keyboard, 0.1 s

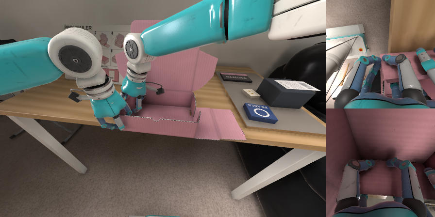R -126 262 337, -33 94 9, -73 -19 -65, 38, tips 0 -26 122, 26 0 123, 0 25 123, -26 0 122. L -136 260 233, 5 99 10, -59 -5 81, 8, tips 0 14 122, 7 0 119, 0 -8 120, -12 0 122. Base. Head 2 40. Camera 1034, 0 64 77, 100 0 0

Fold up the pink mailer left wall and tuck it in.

R> d2 r15 z3 ring -1 0 1 L> x8
